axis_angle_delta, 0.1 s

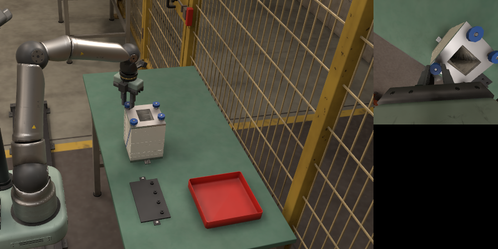R 424 307 208, 0 0 -100, 68 -73 0, 28. Base. Camera 104 -1162 1281, 29 74 -61, 95 -30 10

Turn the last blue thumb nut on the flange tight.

position: 0.0 0.0 -0.1; gripper: 3.9
base: 0.0 0.0 0.0
